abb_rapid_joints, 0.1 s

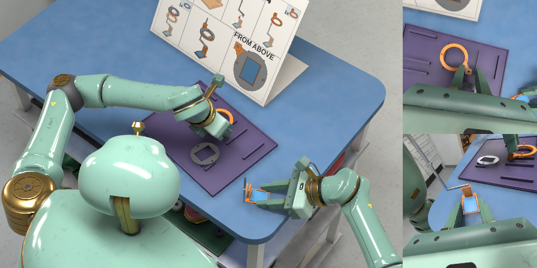R joints 67 51 -62 104 -79 76 -90, 458 -102 15, -21 84 -50, 97 24 1, 37. L joints 95 30 -79 110 -151 101 30, 560 67 51, 46 -15 -87, -30 -95 1, 25. Torso joints 230. Base. Camera -300 -412 1363, 50 32 -80, 50 -87 -3
T_ROB_R: MoveAbsJ [67.1,50.9,-62.3,103.8,-78.7,75.7,-90.4], vmax, fine, tool0;
T_ROB_R: g_MoveTo 37.0;
T_ROB_L: MoveAbsJ [94.7,30.2,-79.3,110.5,-150.9,101.2,29.7], vmax, fine, tool0;
T_ROB_L: g_MoveTo 24.7;
Set_torso [230.1];
Set_base [0.0,0.0,0.0];

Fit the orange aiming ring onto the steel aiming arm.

T_ROB_R: MoveAbsJ [67.1,50.9,-62.2,103.7,-78.6,75.7,-90.4], vmax, fine, tool0;
T_ROB_R: g_MoveTo 25.8;
T_ROB_L: MoveAbsJ [93.5,30.3,-79.8,110.7,-151.9,100.3,30.4], vmax, fine, tool0;
